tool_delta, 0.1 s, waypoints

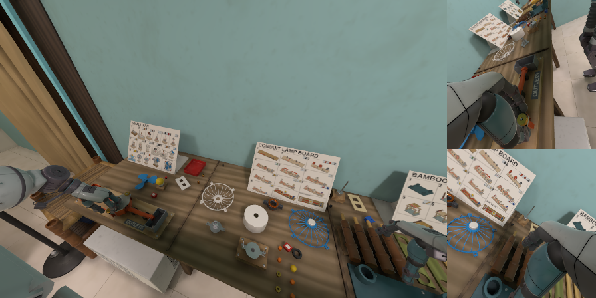R 555 558 188, -2 100 -7, 34 7 94, 119, tips 21 -14 152, 30 130 154, 6 130 154. L -566 670 407, -1 100 1, -98 -1 -20, 29, tips 21 -33 153, 34 -82 154, 9 -83 154. Base. Camera 1548, 0 60 80, 100 0 0

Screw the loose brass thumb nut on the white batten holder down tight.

R500500500499500500500t500500500i500500500m500500500 L500500500500500501494t500497500i500504500m500504500 B500500500
